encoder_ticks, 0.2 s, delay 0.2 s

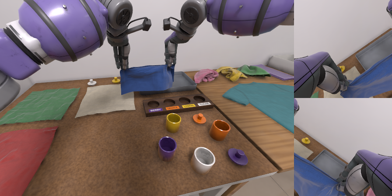R joints -19 142 59 80 91 -54 43, 690 -211 192, 9 0 -100, 100 0 9, 0, tips 16 35 124, 22 48 125, 7 46 124, -12 47 121. L joints 134 8 -75 65 56 -84 54, 690 -25 192, 8 0 -100, -100 0 -8, 0, tips 12 -42 124, 21 -45 124, 2 -48 126, -13 -47 122. Torso joints 267. Base. Head -12 35. Camera 213 -17 365, 80 -16 -58, -20 -98 0
1837,3663,2718,2958,3080,1429,2541,0,16,35,124,22,48,125,7,46,124,-12,47,121,3577,2138,1197,2790,2684,1088,2665,0,12,-42,124,21,-45,124,2,-48,126,-13,-47,122,267,0,0,2048,1917,2451

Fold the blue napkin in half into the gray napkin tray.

1837,3663,2718,2958,3080,1429,2542,0,21,72,105,18,25,113,5,39,119,-12,47,121,3577,2139,1197,2791,2683,1088,2665,0,20,-82,101,18,-26,113,6,-36,119,-13,-48,122,267,58,-61,2048,1917,2451
